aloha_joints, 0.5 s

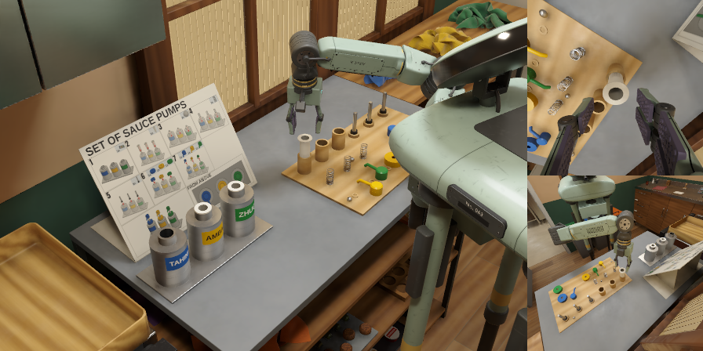R joints 49 111 -69 107 -73 105 -75, 676 48 160, 12 -12 -99, 67 74 0, 56. Torso joints 610. Base. Camera -486 831 1042, 70 -39 -60, -50 -86 -3
[0.848, 1.944, -1.210, 1.862, -1.268, 1.833, -1.310, 0.46, 0.610, 0.000, 0.000, 0.000]

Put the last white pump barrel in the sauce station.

[0.861, 1.905, -1.244, 1.912, -1.307, 1.790, -1.301, 0.46, 0.610, 0.000, 0.000, 0.000]
